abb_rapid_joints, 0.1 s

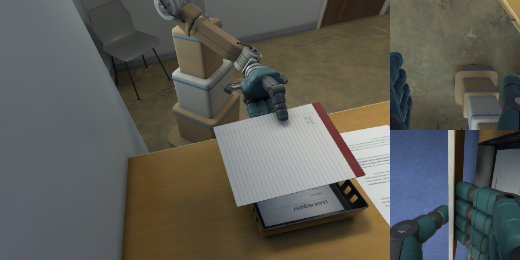R joints 6 -3 57 -109 -51 -60, 558 -387 169, 70 -70 -11, -8 8 -99, 3, tips 0 -18 179, 43 11 182, 14 11 182, -14 11 182, -43 11 182. L joints 50 13 58 15 -106 98, 654 242 323, 0 0 -100, 0 -100 0, 156, tips 0 97 180, 43 -93 183, 14 -93 183, -14 -93 183, -43 -93 183. Torso joints 730. Camera 661 -820 598, -48 48 -73, 80 58 -14
T_ROB_R: MoveAbsJ [6.1,-3.3,57.4,-108.7,-50.7,-59.8], vmax, fine, tool0;
T_ROB_R: g_MoveTo 2.5;
T_ROB_R: Set_thumb [0.0,-17.7,179.4];
T_ROB_R: Set_index [42.7,10.6,182.3];
T_ROB_R: Set_middle [14.2,10.6,182.3];
T_ROB_R: Set_ring [-14.2,10.6,182.3];
T_ROB_R: Set_little [-42.7,10.6,182.3];
T_ROB_L: MoveAbsJ [49.9,13.2,58.1,15.1,-106.4,97.6], vmax, fine, tool0;
T_ROB_L: g_MoveTo 156.4;
T_ROB_L: Set_thumb [0.0,96.6,180.2];
T_ROB_L: Set_index [42.7,-93.4,183.4];
T_ROB_L: Set_middle [14.2,-93.4,183.4];
T_ROB_L: Set_ring [-14.2,-93.4,183.4];
T_ROB_L: Set_little [-42.7,-93.4,183.4];
Set_torso [729.9];

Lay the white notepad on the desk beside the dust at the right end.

T_ROB_R: MoveAbsJ [4.2,-1.7,58.9,-108.8,-49.7,-58.7], vmax, fine, tool0;
T_ROB_R: g_MoveTo 0.0;
T_ROB_R: Set_thumb [0.0,6.8,167.1];
T_ROB_R: Set_index [42.7,1.3,178.7];
T_ROB_R: Set_middle [14.2,1.3,178.7];
T_ROB_R: Set_ring [-14.2,1.3,178.7];
T_ROB_R: Set_little [-42.7,1.3,178.7];
T_ROB_L: MoveAbsJ [49.8,13.2,58.3,15.1,-106.5,97.6], vmax, fine, tool0;
